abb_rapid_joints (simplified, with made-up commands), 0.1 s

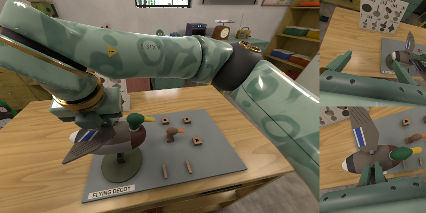R joints 115 -3 -78 99 -141 126 57, 423 97 252, 36 5 -93, 2 -100 -5, 12. L joints 72 118 -15 135 -87 86 5, 351 369 376, 66 -9 -75, -8 -100 5, 110. Torso joints 242. Base. Head -9 40. Camera 192 -13 486, 76 -12 -64, -16 -99 0
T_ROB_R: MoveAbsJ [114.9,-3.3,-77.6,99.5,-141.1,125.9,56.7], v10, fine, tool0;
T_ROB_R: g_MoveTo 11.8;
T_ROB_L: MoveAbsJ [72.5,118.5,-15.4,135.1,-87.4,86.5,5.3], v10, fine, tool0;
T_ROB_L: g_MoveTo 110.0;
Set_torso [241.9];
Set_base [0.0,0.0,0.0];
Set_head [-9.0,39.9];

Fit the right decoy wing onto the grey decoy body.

T_ROB_R: MoveAbsJ [114.8,-3.6,-78.2,99.2,-141.2,126.1,56.9], v30, fine, tool0;
T_ROB_R: g_MoveTo 0.0;
T_ROB_L: MoveAbsJ [72.5,118.5,-15.5,135.1,-87.4,86.5,5.3], v10, fine, tool0;
Set_base [0.0,0.1,0.0];
Set_head [-8.8,40.0];
